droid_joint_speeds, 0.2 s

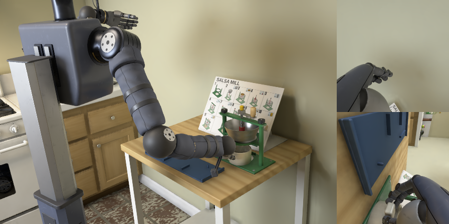R joints -24 36 8 88 -73 38 30, 424 -405 54, 77 -16 -62, 20 98 0, 19, tips 15 28 124, 24 62 125, 6 62 125, -10 41 60, -21 40 54. L joints 56 37 -27 139 32 -91 133, 516 116 610, 59 -79 -19, -77 -62 16, 96, tips 15 12 123, 21 -106 124, 4 -106 125, -13 -107 122, -28 -104 102. Torso joints 917. Base. Camera -670 -989 693, 74 59 -33, 60 -79 -8

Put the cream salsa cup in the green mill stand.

[0.11, -0.01, -0.19, 0.06, -0.22, -0.36, 0.35, 0.96, 0.000, 0.000, 0.000, 0.000, 0.000, 0.000, 0.000, 0.000, 0.000, 0.000, 0.005, -0.007, -0.003, 0.000, -0.010, 0.00, 0.00, 0.00, -0.01, 0.00, 0.01, 0.00, 0.00, 0.000, 0.000, 0.000, 0.000, 0.000, 0.000, 0.000, 0.000, 0.000, 0.000, 0.000, 0.000, 0.000, 0.000, 0.000, 0.000, 0.000, 0.000, 0.00]
